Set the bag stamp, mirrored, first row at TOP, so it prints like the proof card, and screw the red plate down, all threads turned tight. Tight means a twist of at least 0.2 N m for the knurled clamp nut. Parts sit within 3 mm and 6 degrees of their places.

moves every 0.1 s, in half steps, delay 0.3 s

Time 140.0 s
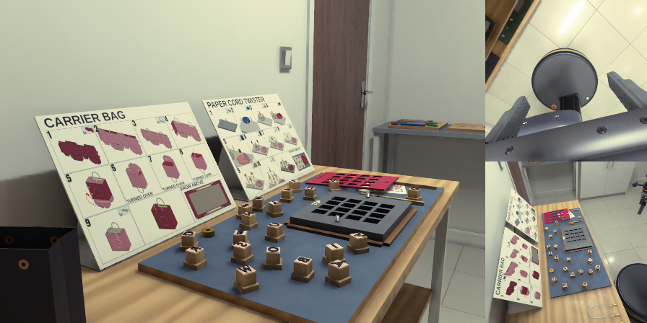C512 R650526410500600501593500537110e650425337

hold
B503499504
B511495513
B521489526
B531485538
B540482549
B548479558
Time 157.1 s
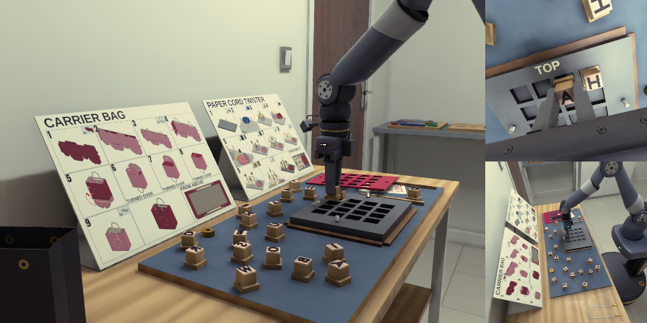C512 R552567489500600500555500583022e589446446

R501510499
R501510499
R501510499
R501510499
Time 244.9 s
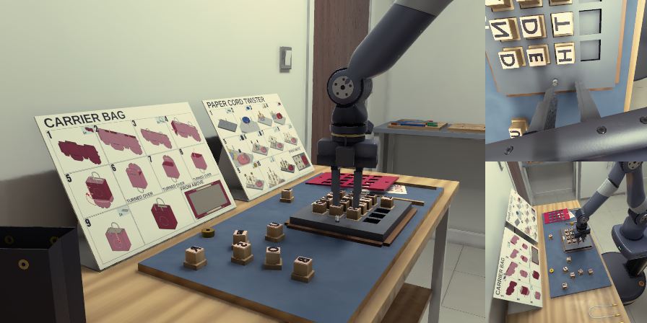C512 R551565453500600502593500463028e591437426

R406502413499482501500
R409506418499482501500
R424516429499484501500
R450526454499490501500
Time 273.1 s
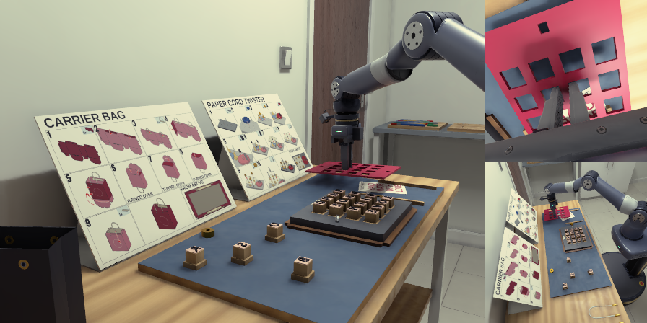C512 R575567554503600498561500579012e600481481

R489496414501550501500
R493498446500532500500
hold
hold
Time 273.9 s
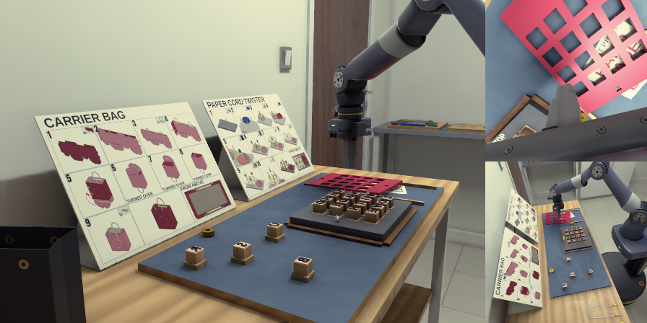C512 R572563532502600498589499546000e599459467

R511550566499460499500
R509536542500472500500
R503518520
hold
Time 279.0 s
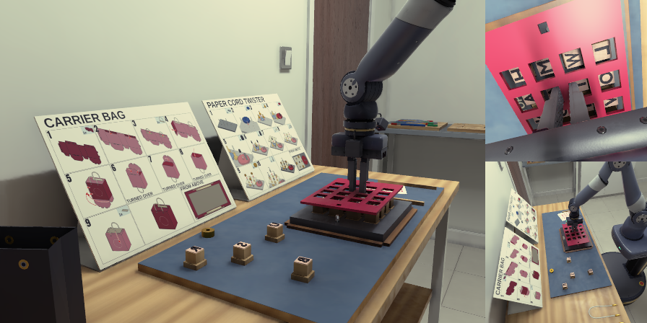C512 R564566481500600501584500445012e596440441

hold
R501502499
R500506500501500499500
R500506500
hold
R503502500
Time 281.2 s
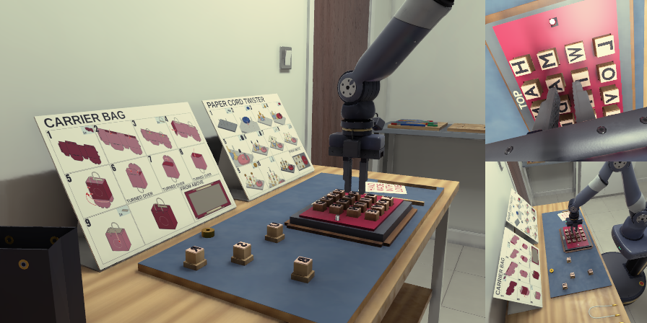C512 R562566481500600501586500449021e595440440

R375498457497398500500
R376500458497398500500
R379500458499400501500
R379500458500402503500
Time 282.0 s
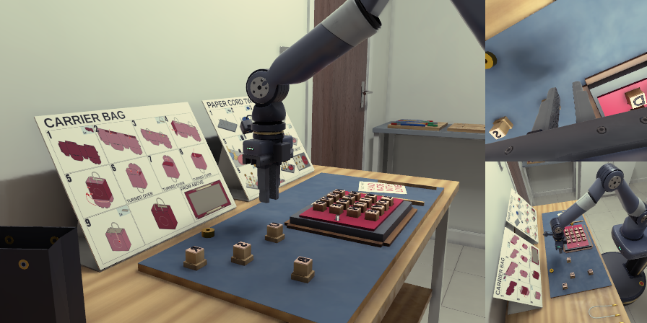C512 R509565463500600501560499580021e569454432

R443538481499450501500
R473524491500474503500
R491508497500492503500
hold
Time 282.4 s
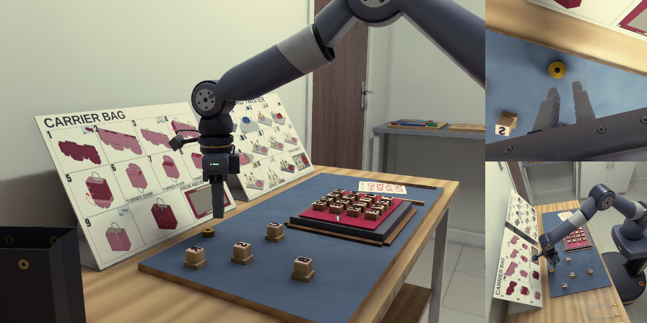C512 R485571454501600500496500600021e554470429

hold
hold
hold
hold
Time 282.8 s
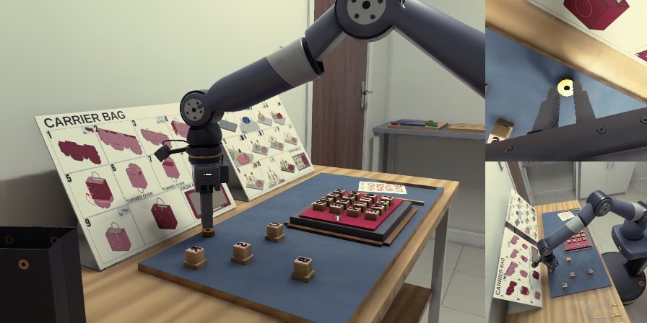C512 R481574453500600500484500599021e551474429

R503498503
hold
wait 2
R503506500500500500516
R501514499
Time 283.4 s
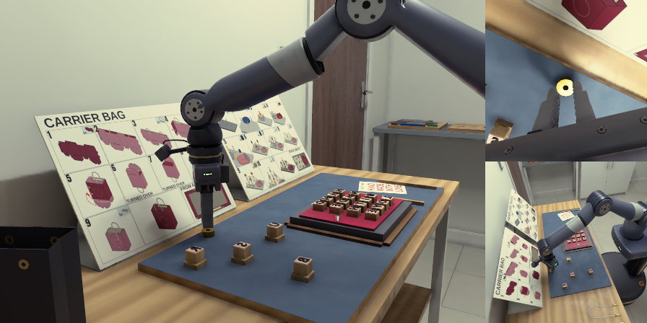C512 R481574453500600500484500599021e551474429

R501518499
R501518499
R503512500
R501506501
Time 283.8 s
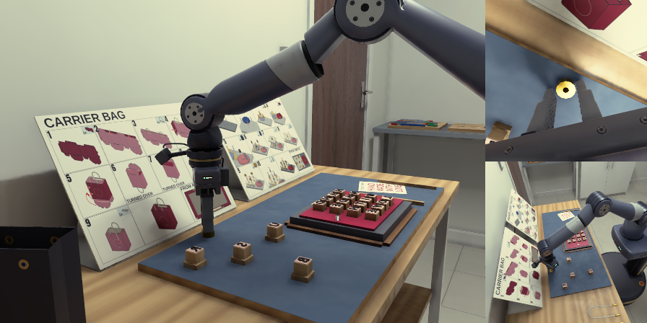C512 R481576453500600500484500599035e551475429

hold
hold
R503498500
hold
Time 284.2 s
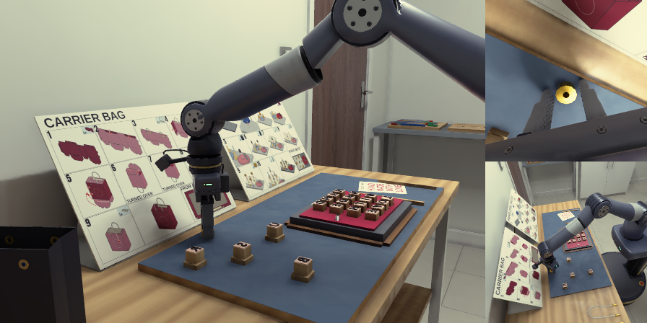C512 R481579453500600500484500599037e550477429

R503498500500500500463
hold
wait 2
R504496501500498500500
R517482500500486500500
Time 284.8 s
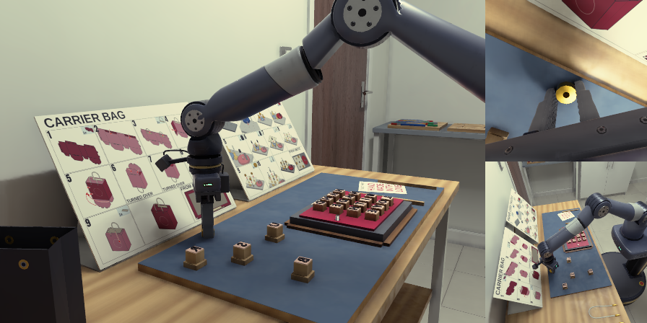C512 R481579453500600500484500599026e550477429

R535464501500470500500
R567442503499444501500
R591430504499420501500
R605442504500406500500
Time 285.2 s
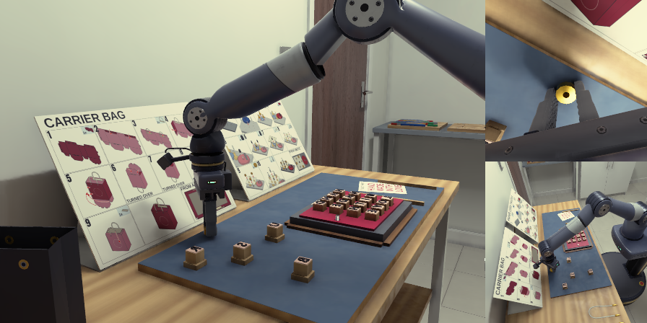C512 R483577453500600500476500597026e551475429

R612466505500402500500
R612486505499402499500
R610496504499400499500
R610500504500400500500
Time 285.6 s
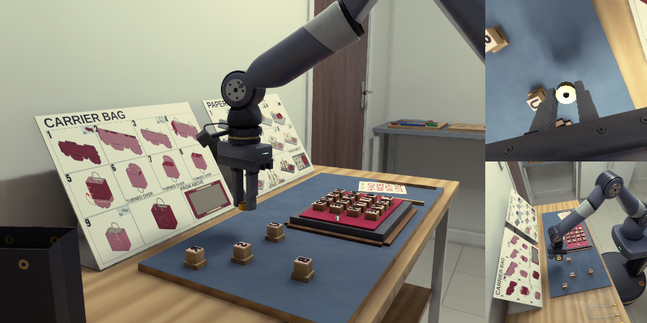C512 R503565454499600500425499566026e564457428

R610500504500400500500
R608500504500402500500
R596506504500412500500
R572516503500434500500
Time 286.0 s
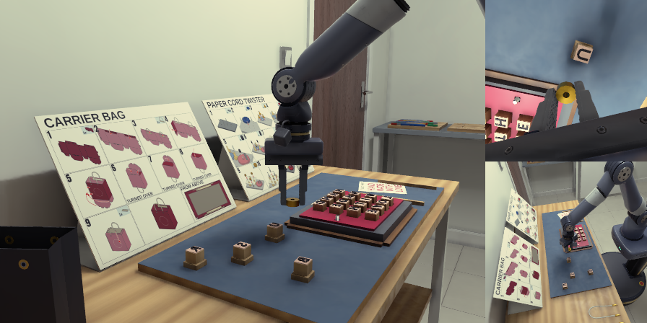C512 R528564455500600500400500496026e577445428

R545522502500456500500
R523516500501478499500
R508506500
hold
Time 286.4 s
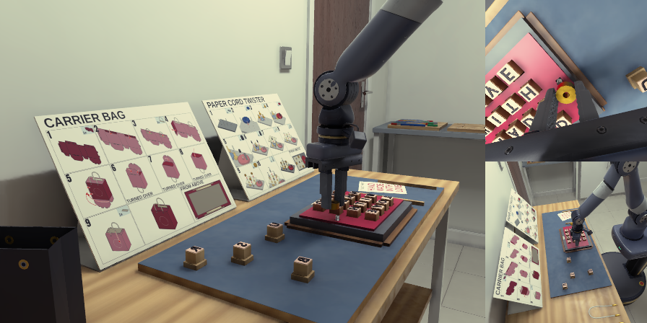C512 R546567456500600500418499442026e587439428

hold
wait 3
R500500500
hold
hold
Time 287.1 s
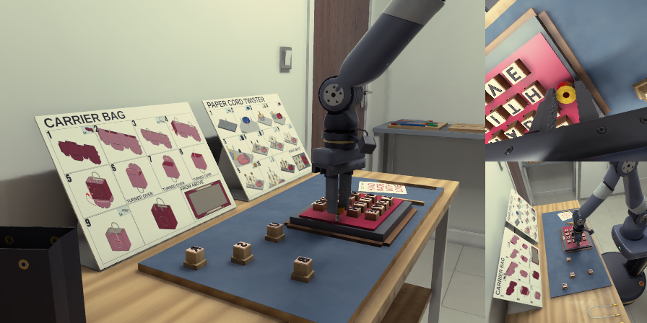C512 R547568456500600500422500437026e587440429

hold
R501500501
R501506501
R503510500
R501510499
R501508499
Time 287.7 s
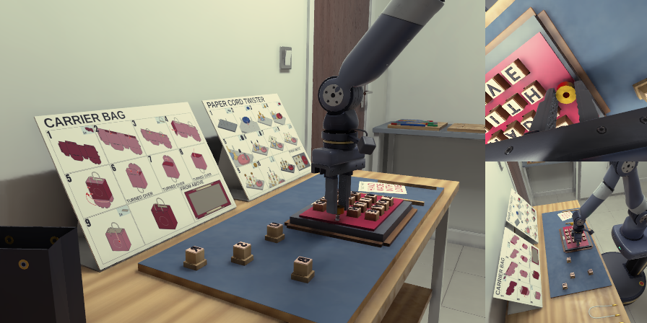C512 R547568456500600500422500437026e587440429

hold
R500502500499500501500
hold
hold
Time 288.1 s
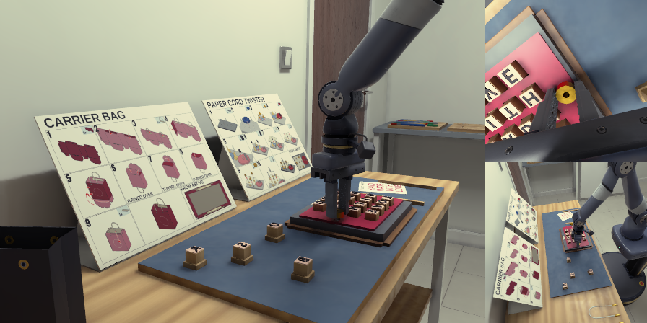C512 R547571456501600500422501438026e585441430

hold
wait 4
R500498500500528500500
R500500500500560500500
R500500500500588500500
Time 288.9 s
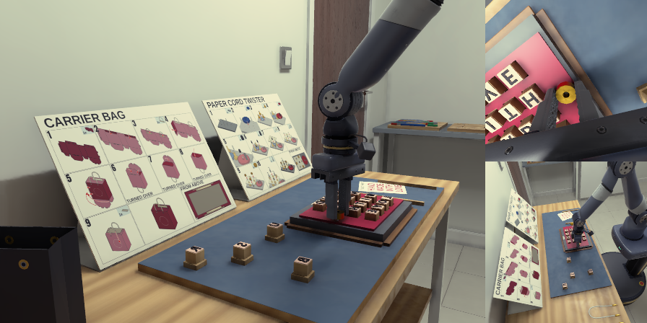C512 R547571456500600500422500438026e585441431

R500500500500604500500
R500500500500612500500
R501500499501608499500
R503500500501584499500
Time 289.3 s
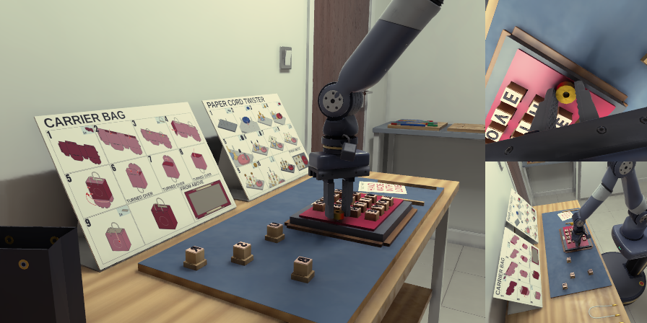C512 R547571456500600500401500484026e585441431

R503500500500552500500
R503500500500540500500
R501500499500538500500
R501500499500538500500
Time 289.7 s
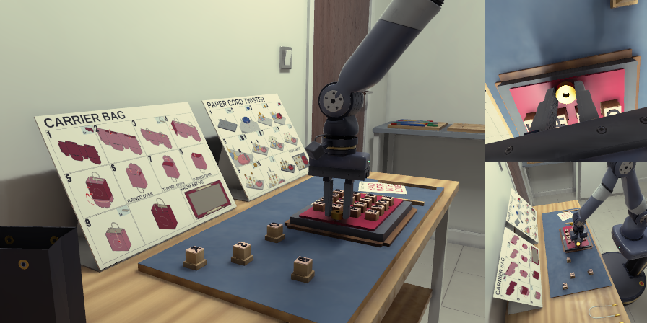C512 R547571456500600500414500551026e585441431

R501500499500542500500
R501500499500568500500
R501500499501598499500
R501500499501612499500
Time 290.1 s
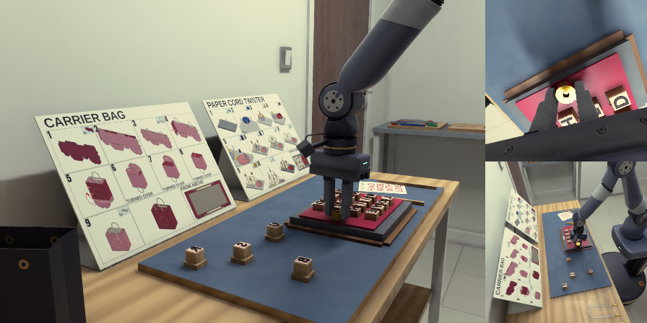C512 R547571456499600500432500574026e585441431

R501500499500612500500
R501500499500616500500
R501500499500614500500
R501500499500612500500
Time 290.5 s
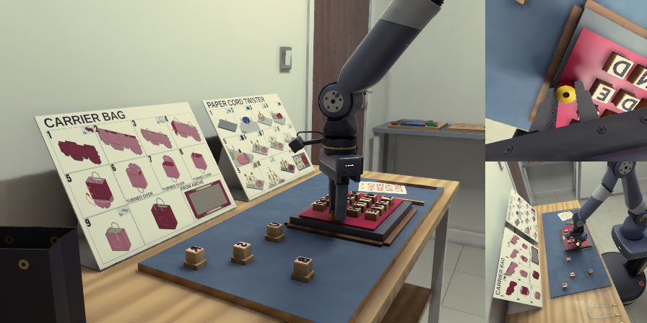C512 R547571456500600500500500600026e585441430

R501500499501614499500
R501500499501614499500
R501500499500614500500
R501500499500614500500
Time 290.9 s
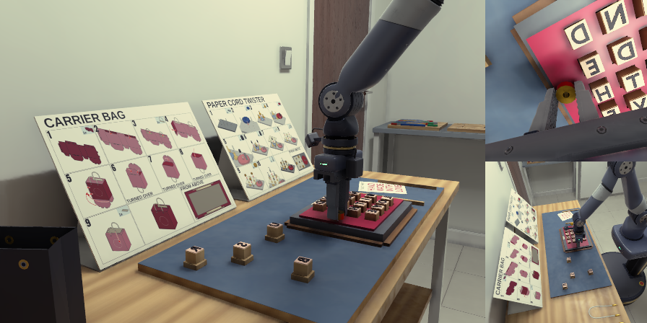C512 R547571456500600500576500565026e585441431

R501500499501614499500
R501500499501616499500
R501500499500614500500
R501500499500614500500
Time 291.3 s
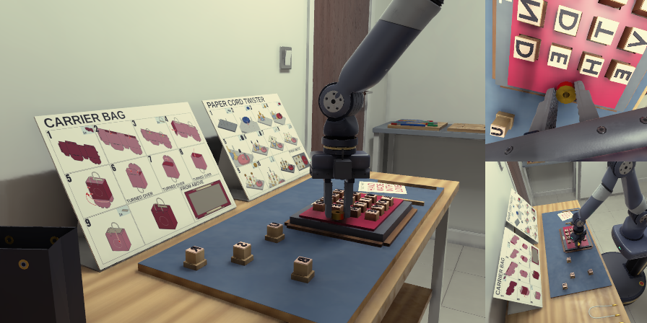C512 R547571456500600500599500485026e585441431

R501500499500616500500
R500500500500614500500
R500500500500610500500
R500500500500596500500
